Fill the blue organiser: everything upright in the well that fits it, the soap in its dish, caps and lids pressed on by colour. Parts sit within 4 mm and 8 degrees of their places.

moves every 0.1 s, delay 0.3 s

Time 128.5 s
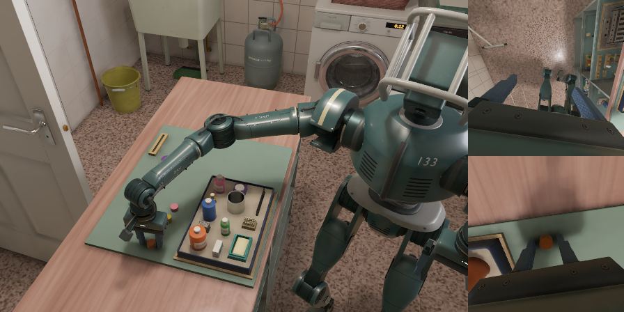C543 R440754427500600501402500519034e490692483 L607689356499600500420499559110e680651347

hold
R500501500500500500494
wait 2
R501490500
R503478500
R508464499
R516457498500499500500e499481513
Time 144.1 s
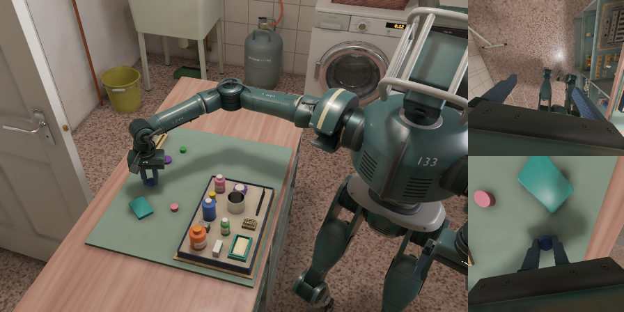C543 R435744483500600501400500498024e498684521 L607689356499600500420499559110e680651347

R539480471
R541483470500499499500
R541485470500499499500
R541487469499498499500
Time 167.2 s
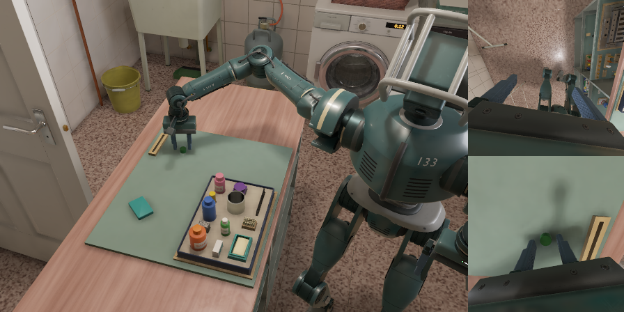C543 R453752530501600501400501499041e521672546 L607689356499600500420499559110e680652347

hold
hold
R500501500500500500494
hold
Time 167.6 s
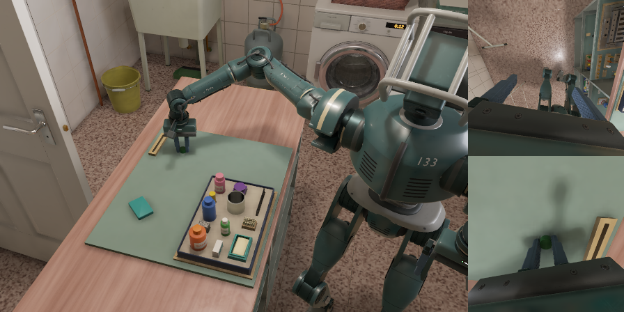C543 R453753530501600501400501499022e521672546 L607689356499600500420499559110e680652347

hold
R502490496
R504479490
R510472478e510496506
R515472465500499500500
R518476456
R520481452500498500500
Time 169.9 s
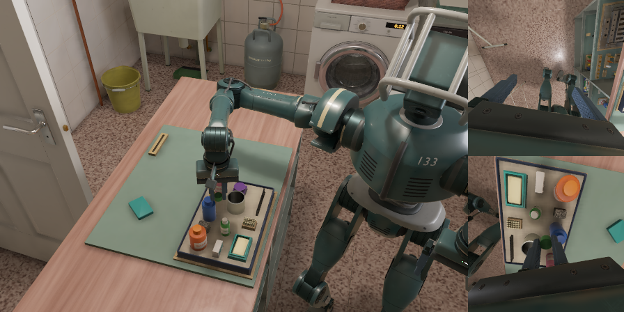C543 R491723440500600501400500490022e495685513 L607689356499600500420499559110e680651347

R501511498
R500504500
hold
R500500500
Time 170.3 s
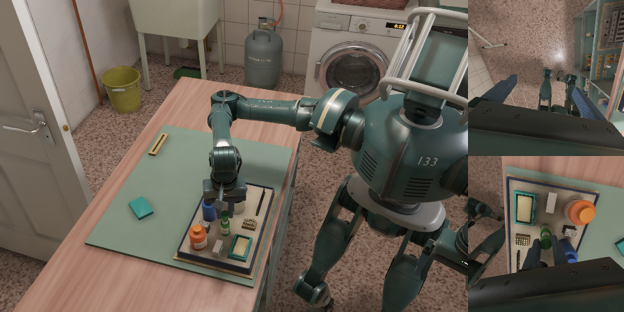C543 R494730434500600501401500489022e493688507 L607689356499600500420499559110e680651347

hold
R500502500
R500503500500500499500
R500504500
R499505500
R500506500
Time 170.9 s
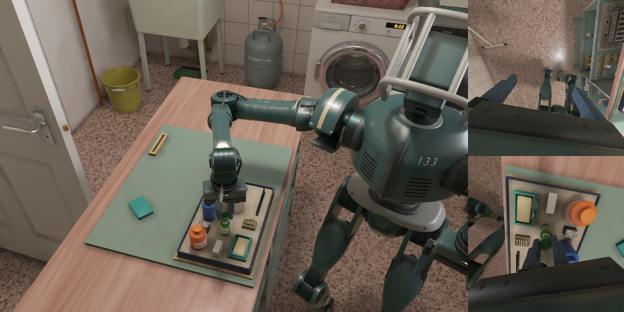C543 R494731434500600501401500489022e493688507 L607689356499600500420499559110e680651347

R500506500
R500506500
R500504500
R500502500
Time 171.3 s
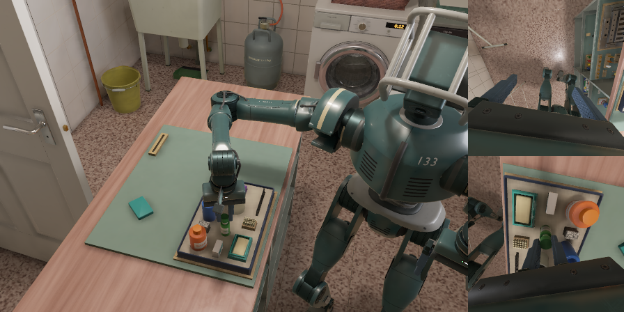C543 R494733434501600501401501489022e493688508 L607689356499600500420499559110e680651347

hold
hold
R500503500
R500506500
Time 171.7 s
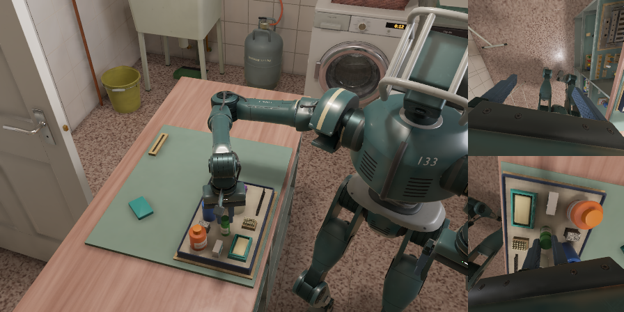C543 R494735434501600501401501489022e493689508 L607689356499600500420499559110e680651347

R500509500
R500512500500500500500
R500515500
R500517500
R500518500
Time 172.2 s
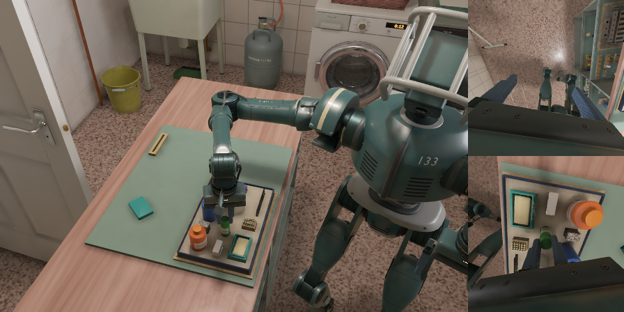C543 R494735434500600500401500489022e493689508 L607689356499600500420499559110e680651347

hold
hold
R500509501
R500501501501500499511
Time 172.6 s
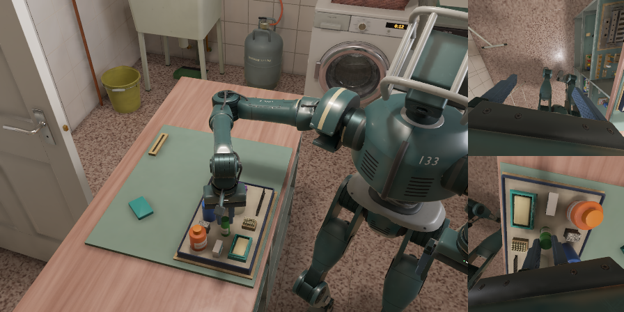C543 R494735434499600500401499489022e493689508 L607689356499600500420499559110e680651347

R500500500
R500500500
hold
hold
hold
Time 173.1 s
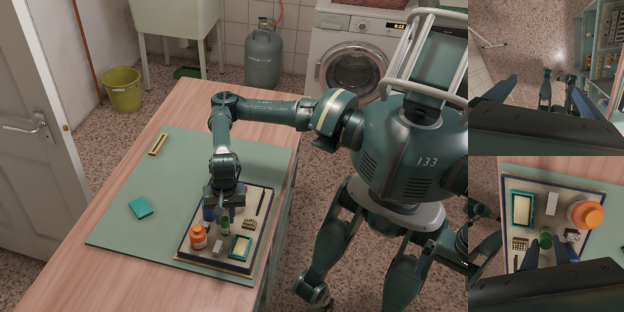C543 R494735434500600501401500489033e493689508 L606689356499600500420499559110e680651347

R498489501
R495478503500499500500
R482473508500496500500
R469475513500493500537
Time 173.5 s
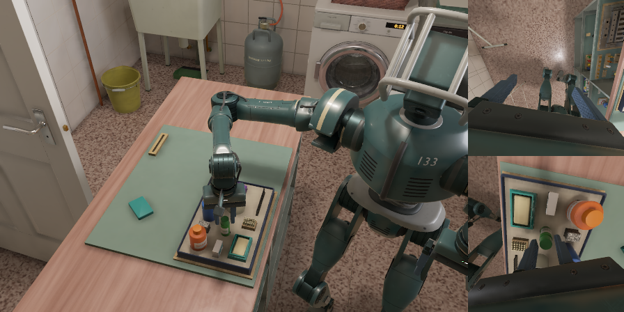C543 R493733434500600501401500489033e493689508 L607689356499600500420499559110e680651347

R458484517500491500500
R453495519500490500500
R451503520500490500500
R451508521500489500500
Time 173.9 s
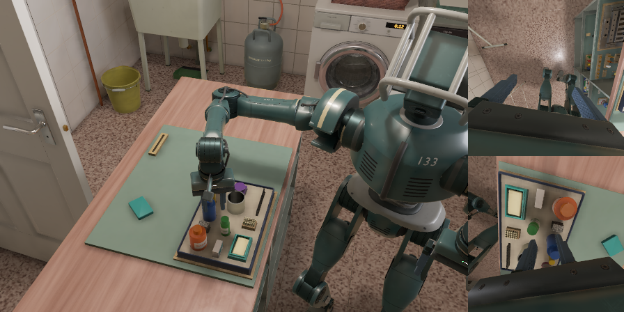C543 R481723439500600500402501480046e494686510 L607689356499600500420499559110e680651347

R451510521500489501500
R451511520500490501500
R452513520500490501500e496500492
R452515519500489501500e496501489
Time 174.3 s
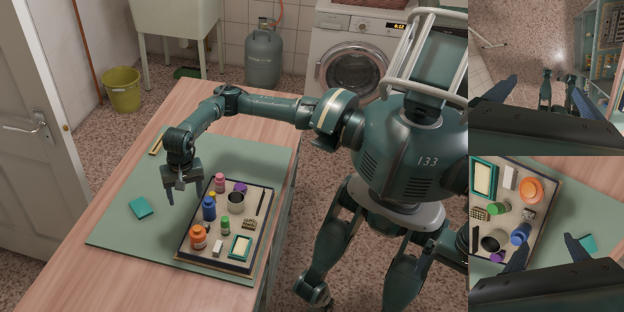C543 R460726448501600500406501465070e495686512 L607689356499600500420499559110e680651347

R453516519500490501500e495502485
R455520518501490501500
R462526515501491501500
R471530511500493501500
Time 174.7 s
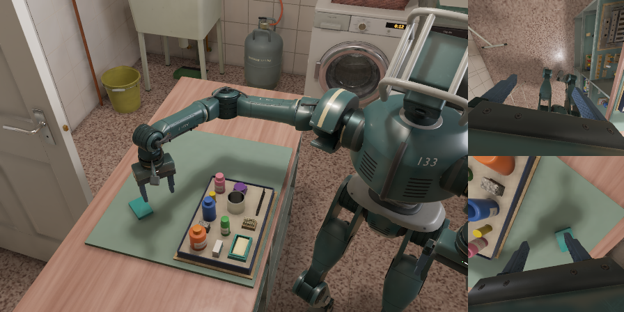C543 R437733457501600500413501450070e493686507 L607689356499600500420499559110e680652347

R482527506500496501500
R492521502
R498512500
hold
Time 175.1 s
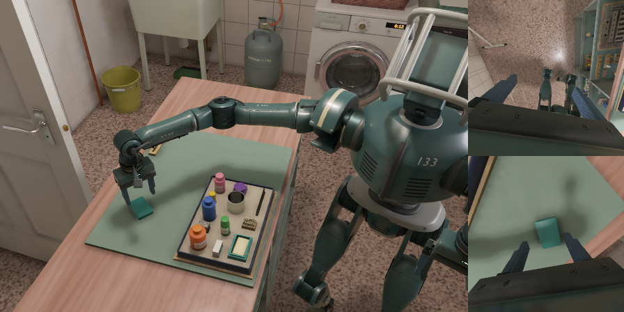C543 R426744461501600500418501443070e491689499 L607689356499600500420499559110e680651347

R500500499
hold
hold
hold
R500508500
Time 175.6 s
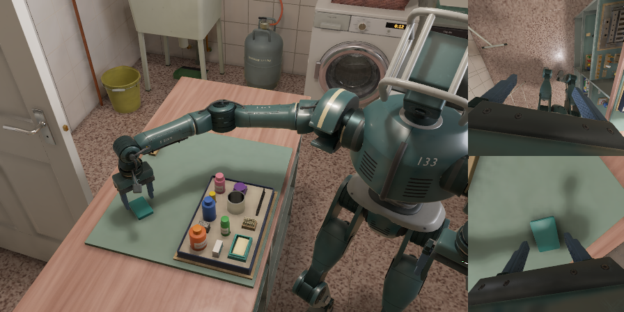C543 R426746461501600501418501443070e491690499 L607689356499600500420499559110e680651347

R500516500500499500500
R500519500
R500516499500500500477
R500509500
R500504500
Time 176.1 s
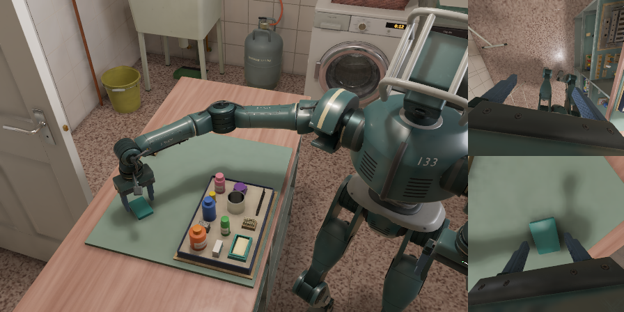C543 R426751461500600501419501442070e491692498 L607689356499600500420499559110e680652347

hold
hold
hold
R500500500500500500494
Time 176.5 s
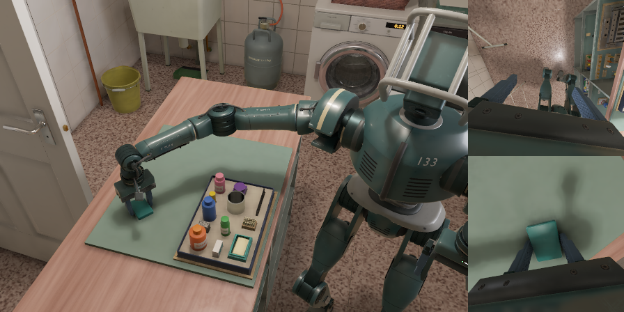C543 R426754461500600501418501442051e491693498 L607689356499600500420499559110e680651347

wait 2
R501489500
R504476498
R512464494500504500500
R521460488500507500500
R531463483500510500500
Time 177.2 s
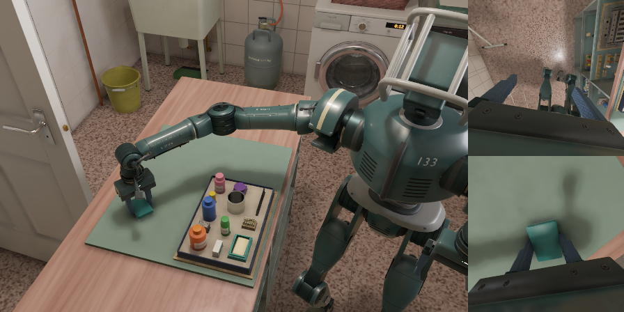C543 R427749461500600501418501442051e491691499 L607689356499600500420499559110e680652347

R539470479500513499500
R544477477500515499500
R546483476500515499500
R547487475500515499500
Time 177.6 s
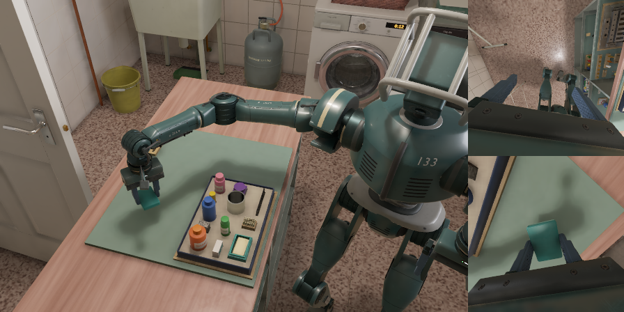C543 R439733454500600501411500455051e493687506 L607689356499600500420499559110e680652347

R548488474499515499500
R548489474499515499500
R548489473500515499500
R548489473500515499500
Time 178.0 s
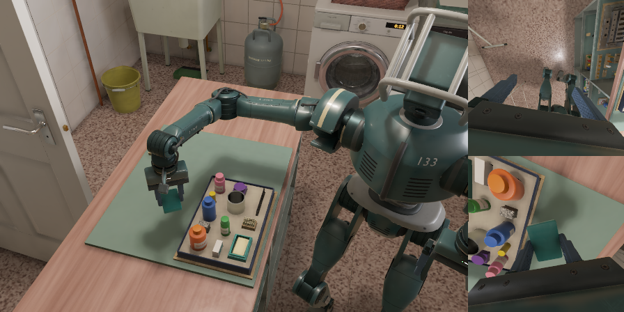C543 R459727444500600501403500476051e493686509 L607689356499600500420499559110e680651347

R548490473500515499500
R548494474500516499500
R548500474500516499500e495502478
R545511475500515499500
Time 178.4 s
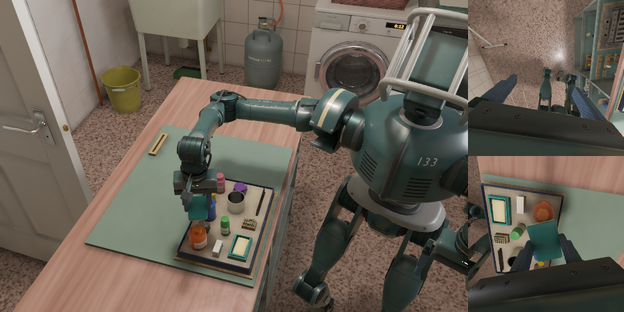C543 R480722433500600501400500498051e492687504 L607689356499600500420499559110e680651347

R540522478500513500500
R529534484500510500500
R517540490499508499500
R508534495
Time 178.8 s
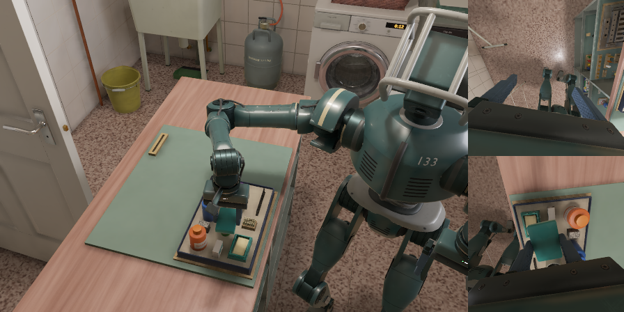C543 R500726422500600501402500520051e490689494 L607689356499600500420499559110e680651347

R503523498499502500500
R500512499
hold
hold
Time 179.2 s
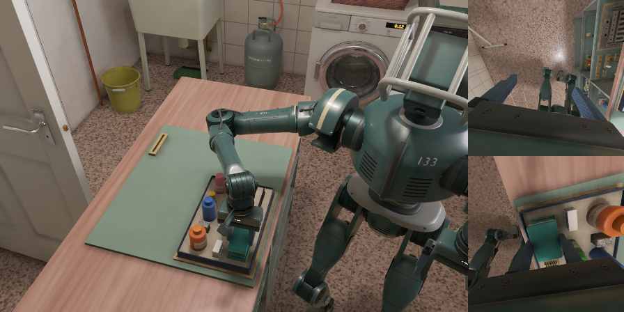C543 R505741419500600500404500527051e491695492 L607689356499600500420499559110e680651347

hold
hold
R501500499504500503500
R501502498507500506500
R501503498506500505500
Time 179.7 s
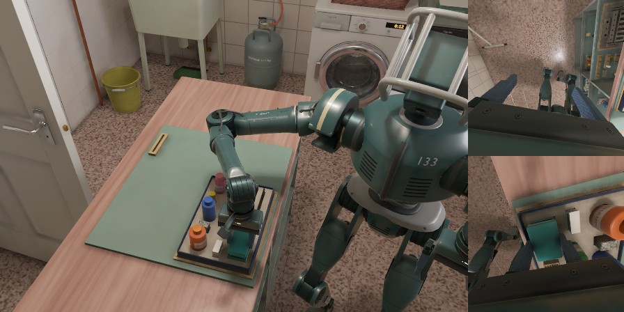C543 R504741419500600500404500527051e491695493 L607689356499600500420499559110e680651347

R500503500504500503500
hold
R499501502
R499501502499500499500
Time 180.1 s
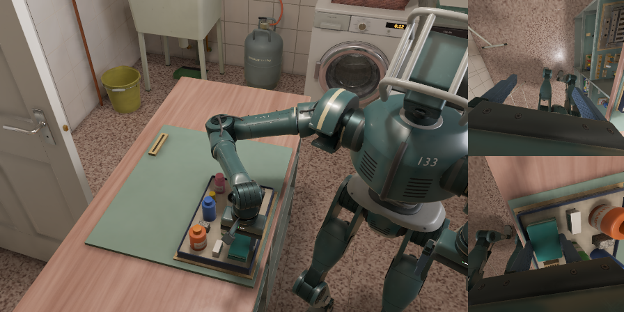C543 R505742419493599508404491527051e491696487 L607689356499600500420499559110e680651347

R499502502498500498500
R499502501497500497500
R499502500495500496500
R500502500495500496500
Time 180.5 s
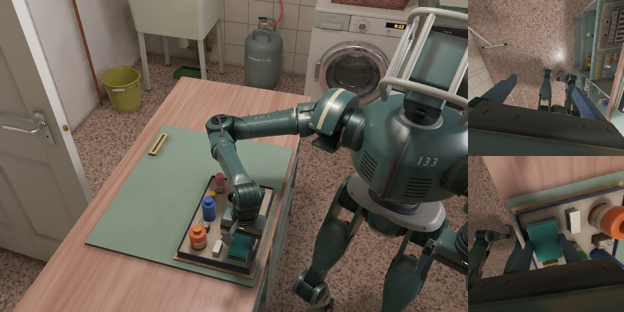C543 R504743420495600507404493527051e491696488 L607689356499600500420499559110e680651347

R501502500497500497500
hold
hold
hold
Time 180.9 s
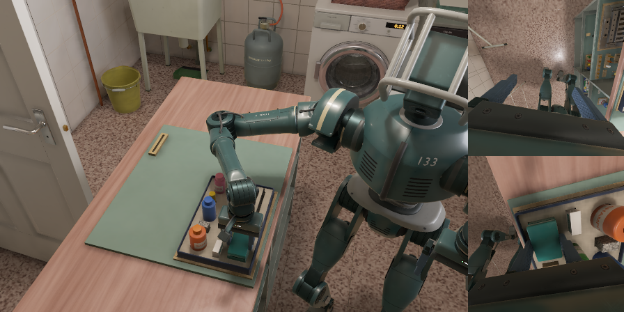C543 R504744420500600501404500527051e491696492 L607689356499600500420499559110e680651347

R500503500
R500507500
R500509500
R500512500
R500514500
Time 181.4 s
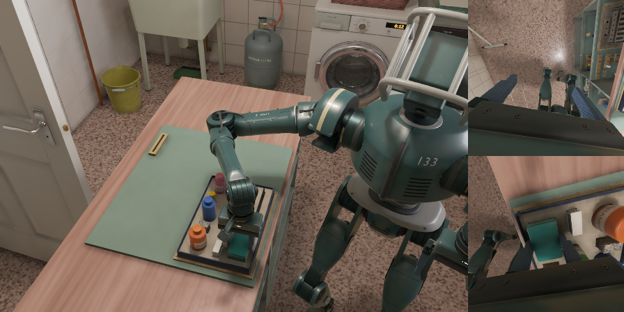C543 R504744420500600501404500527051e491696493 L607689356499600500420499559110e680651347

R500517500
R500518500500500499500
hold
hold
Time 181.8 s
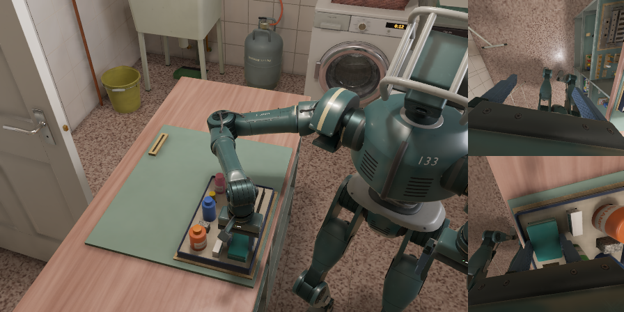C543 R504744420500600501404500527051e491696493 L607689357499600500420499559110e680651347

R500509500
R500502500500500499511
R500500500
hold
hold
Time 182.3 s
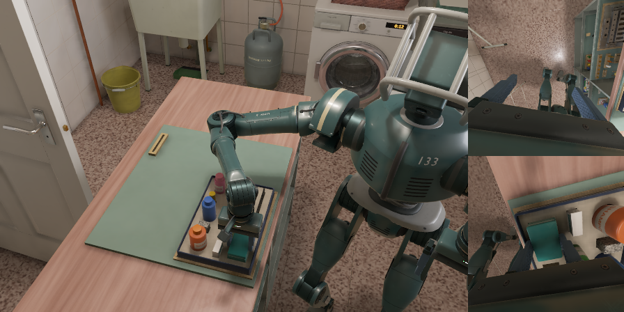C543 R504744420501600501404500527056e491696493 L607690356499600500420499559110e680652347

hold
hold
R500493500
R500485500
R500477500
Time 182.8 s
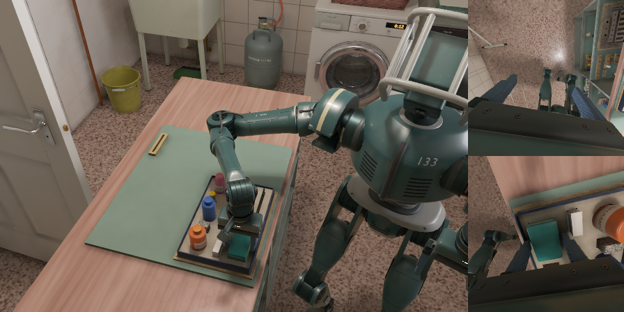C543 R504744420501600501404501527062e491696493 L607689356499600500420499559110e680651347

R500471500
R501465501
R501463501e497484495
R500466500e497481496
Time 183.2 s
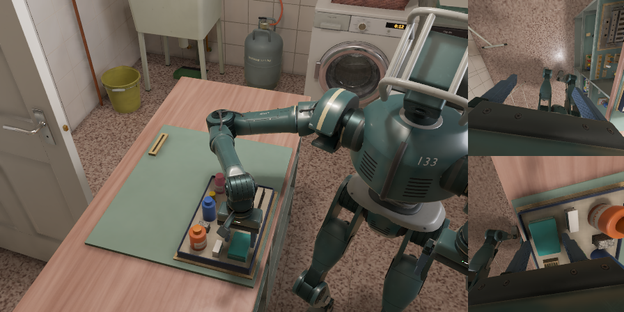C543 R504737420501600501404501527062e490693492 L607689356499600500420499559110e680651347

R500472500e498483497
R500480500e499487497
R500488500e499491499
R500494500
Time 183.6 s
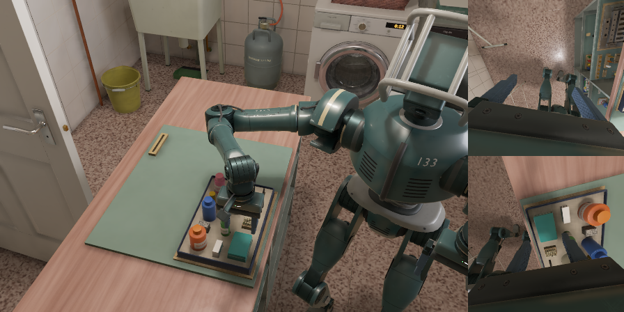C543 R504722420501600500404500527062e489686490 L607689356499600500420499559110e680652347

hold
hold
hold
hold
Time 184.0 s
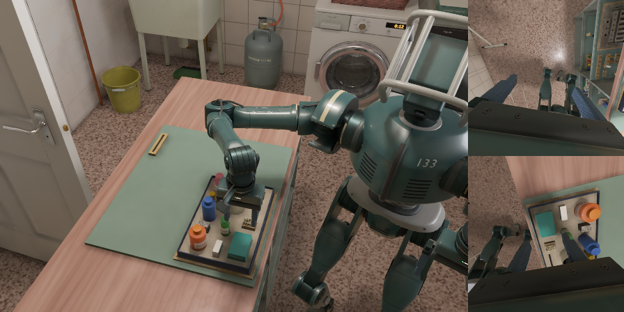C543 R504717420501600501404500527062e489684490 L607689356499600500420499559110e680652347

hold
hold
hold
hold
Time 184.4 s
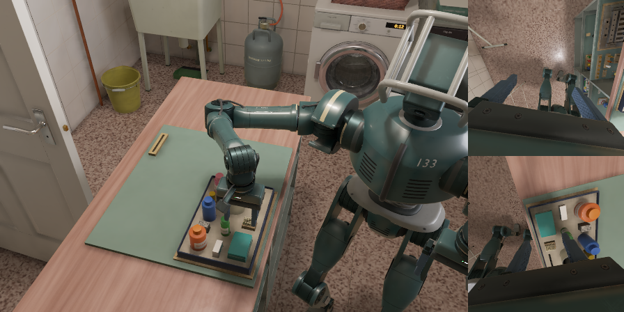C543 R504717420501600501404501527062e489684490 L607689356499600500420499559110e680652347

hold
hold
hold
hold
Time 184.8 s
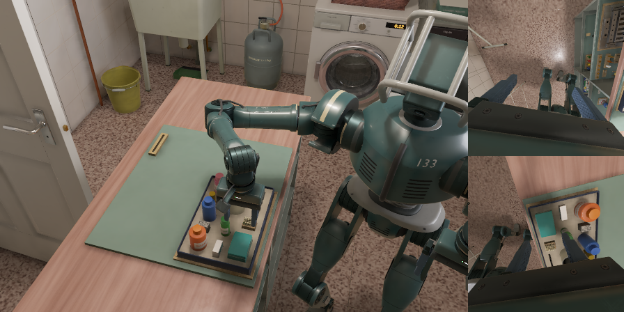C543 R504717420501600501404501527062e489684490 L607689356499600500420499559110e680652347

done
